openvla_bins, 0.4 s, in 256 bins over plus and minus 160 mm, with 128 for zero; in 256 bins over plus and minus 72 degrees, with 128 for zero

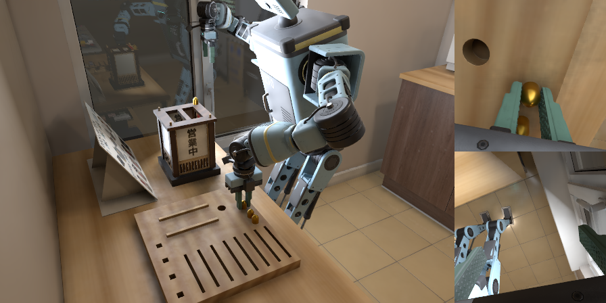R -87 -446 1628, 1 87 49, -31 -46 83, 110. L 54 173 1140, 2 88 48, 90 -22 38, 22. Base. Camera 757, -1 -87 -49

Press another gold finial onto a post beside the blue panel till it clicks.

128 128 128 128 128 128 255 125 114 124 128 128 128 1 128 128 128
